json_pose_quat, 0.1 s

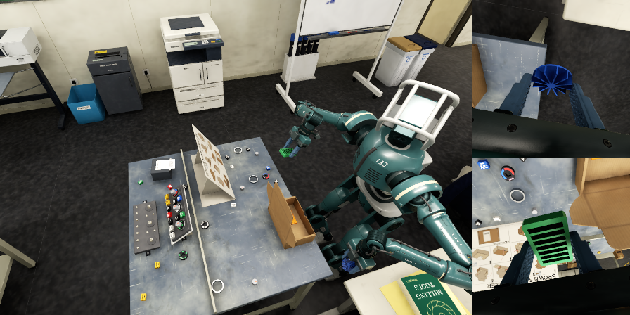R 421 -198 1083, 50 9 -86, -17 99 0, 50. L 326 341 925, 17 0 -99, 0 100 0, 53. Base. Camera 882 630 2009, -15 -66 -73, -98 21 1
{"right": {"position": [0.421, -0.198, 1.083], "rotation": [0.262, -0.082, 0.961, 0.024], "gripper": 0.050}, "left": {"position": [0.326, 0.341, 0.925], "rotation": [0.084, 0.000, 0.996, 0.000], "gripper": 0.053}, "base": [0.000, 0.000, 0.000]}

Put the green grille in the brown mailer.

{"right": {"gripper": 0.044}, "left": {"gripper": 0.048}, "base": [0.005, 0.007, -0.016]}
